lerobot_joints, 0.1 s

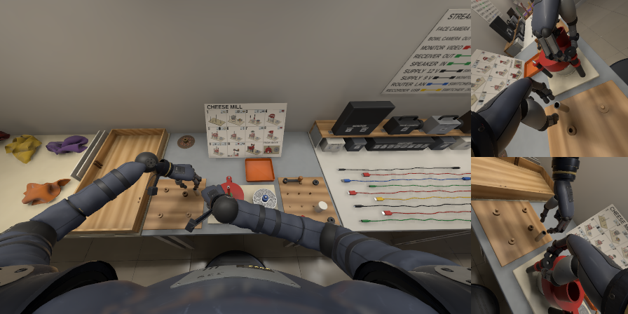R joints 22 11 -73 110 -1 -78 47, 347 95 987, 0 1 -100, 85 52 0, 21, tips 15 30 124, 24 66 125, 6 65 125, -10 41 57, -22 41 52. L joints 24 49 -48 95 82 -56 -57, 441 201 963, 0 0 -100, -18 98 0, 29, tips 15 -24 124, 24 -69 125, 7 -69 125, -10 -40 66, -21 -39 60. Torso joints 923. Base. Head 0 54. Camera 122 -1 1625, 58 0 -81, 0 -100 0
{"right_j1.pos": 22.1, "right_j2.pos": 11.4, "right_j3.pos": -73.4, "right_j4.pos": 110.0, "right_j5.pos": -1.5, "right_j6.pos": -78.0, "right_j7.pos": 46.8, "right_grip.pos": 22, "right_thumb_x.pos": 14.7, "right_thumb_y.pos": 29.6, "right_thumb_z.pos": 124.0, "right_index_x.pos": 23.7, "right_index_y.pos": 66.3, "right_index_z.pos": 124.9, "right_middle_x.pos": 6.0, "right_middle_y.pos": 65.0, "right_middle_z.pos": 124.5, "right_ring_x.pos": -9.7, "right_ring_y.pos": 40.8, "right_ring_z.pos": 56.9, "right_little_x.pos": -21.6, "right_little_y.pos": 41.2, "right_little_z.pos": 51.8, "left_j1.pos": 24.5, "left_j2.pos": 49.0, "left_j3.pos": -47.5, "left_j4.pos": 95.4, "left_j5.pos": 82.1, "left_j6.pos": -56.3, "left_j7.pos": -57.2, "left_grip.pos": 31, "left_thumb_x.pos": 14.9, "left_thumb_y.pos": -24.4, "left_thumb_z.pos": 124.2, "left_index_x.pos": 23.8, "left_index_y.pos": -68.7, "left_index_z.pos": 125.2, "left_middle_x.pos": 6.6, "left_middle_y.pos": -68.8, "left_middle_z.pos": 124.9, "left_ring_x.pos": -9.8, "left_ring_y.pos": -40.2, "left_ring_z.pos": 66.1, "left_little_x.pos": -21.1, "left_little_y.pos": -39.4, "left_little_z.pos": 59.8, "t1.pos": 923.4, "forward.pos": 0.0, "left.pos": 0.0, "turn_left.pos": 0.0, "pan.pos": 0.0, "tilt.pos": 54.3}

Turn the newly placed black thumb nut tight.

{"right_j1.pos": 15.4, "right_j2.pos": 2.2, "right_j3.pos": -71.3, "right_j4.pos": 105.2, "right_j5.pos": -18.7, "right_j6.pos": -92.8, "right_j7.pos": 64.8, "right_grip.pos": 6, "right_thumb_x.pos": 17.2, "right_thumb_y.pos": 41.6, "right_thumb_z.pos": 121.0, "right_index_x.pos": 22.7, "right_index_y.pos": 59.8, "right_index_z.pos": 123.4, "right_middle_x.pos": 6.0, "right_middle_y.pos": 60.0, "right_middle_z.pos": 123.0, "right_ring_x.pos": -9.8, "right_ring_y.pos": 41.0, "right_ring_z.pos": 56.5, "right_little_x.pos": -21.6, "right_little_y.pos": 42.1, "right_little_z.pos": 50.8, "left_j1.pos": 24.6, "left_j2.pos": 48.9, "left_j3.pos": -47.5, "left_j4.pos": 95.3, "left_j5.pos": 82.2, "left_j6.pos": -56.4, "left_j7.pos": -57.3, "left_grip.pos": 31, "left_thumb_x.pos": 15.0, "left_thumb_y.pos": -24.2, "left_thumb_z.pos": 124.2, "left_index_x.pos": 23.8, "left_index_y.pos": -68.9, "left_index_z.pos": 125.2, "left_middle_x.pos": 6.6, "left_middle_y.pos": -69.0, "left_middle_z.pos": 124.9, "left_ring_x.pos": -9.9, "left_ring_y.pos": -40.3, "left_ring_z.pos": 66.8, "left_little_x.pos": -20.6, "left_little_y.pos": -39.4, "left_little_z.pos": 59.3, "t1.pos": 923.2, "forward.pos": 0.0, "left.pos": 0.0, "turn_left.pos": 0.0, "pan.pos": 0.0, "tilt.pos": 54.3}
